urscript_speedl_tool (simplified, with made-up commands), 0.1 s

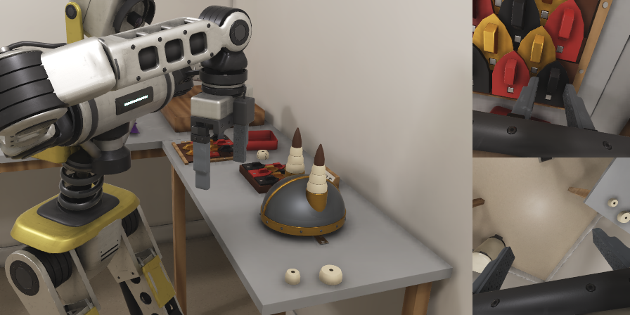R -14 316 760, 0 100 0, 45 0 89, 110. L -48 611 1767, -2 100 0, -32 0 95, 36. Base. Camera 651, 1 37 93, 100 -2 0

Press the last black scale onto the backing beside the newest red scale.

right: speedl(in_tool([0.000, 0.000, 0.000, 0.00, 0.00, 0.00]), a=5)
right: rq_move(0)
left: speedl(in_tool([0.008, 0.004, -0.138, 0.00, 0.00, 0.00]), a=5)
left: rq_move(172)
set_base([0.000, 0.000, 0.00])
